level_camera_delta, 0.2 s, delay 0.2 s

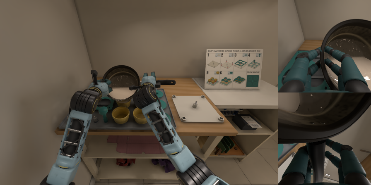R 65 269 523, 20 15 97, -18 -97 19, 0, tips 19 -7 131, 19 7 131, -19 7 130, -19 -7 130. L -179 283 490, 0 24 97, 100 0 0, 0, tips 19 7 131, 19 -6 130, -19 -6 130, -19 6 130. Base. Head 0 34. Camera 871, 0 57 82, 100 0 0

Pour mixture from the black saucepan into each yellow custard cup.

R500494491509500501500t500504499i500496498m500497499r500503499 L500497494512500500500t501479489i499537469m500536470r499463469 B500500500
